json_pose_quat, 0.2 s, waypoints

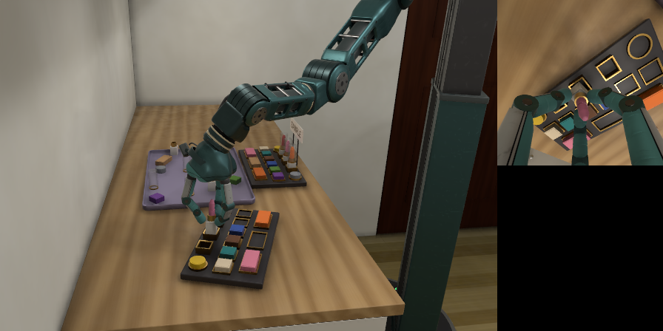R 383 517 69, 0 -1 -100, -87 -49 0, 24, tips 0 -22 153, 17 10 152, -16 10 152. Base. Camera 91 1280 510, 25 -89 -37, -96 -28 2
{"arm": {"position": [0.383, 0.517, 0.069], "rotation": [0.002, 0.863, -0.505, 0.002], "gripper": 0.024, "thumb": [0.000, -0.022, 0.153], "index": [0.017, 0.010, 0.152], "middle": [-0.016, 0.010, 0.152]}, "base": [0.000, 0.000, 0.000]}

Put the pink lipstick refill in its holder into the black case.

{"arm": {"position": [0.386, 0.517, 0.071], "gripper": 0.013, "thumb": [0.000, -0.015, 0.150], "index": [0.012, 0.007, 0.149], "middle": [-0.009, 0.006, 0.149]}}
